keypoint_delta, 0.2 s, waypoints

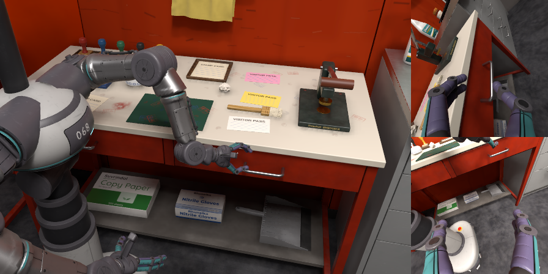R -131 651 506, 32 51 79, 88 14 -45, 83, tips 0 -50 96, 8 49 97, -8 49 97. L 110 638 792, 86 39 33, -12 78 -61, 34, tips 0 23 96, 8 -22 97, -8 -22 97. Camera 757, 0 58 81, 100 0 0

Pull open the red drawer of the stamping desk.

R500516500 L500516500499504497500496502t500500500i500500500m500500500
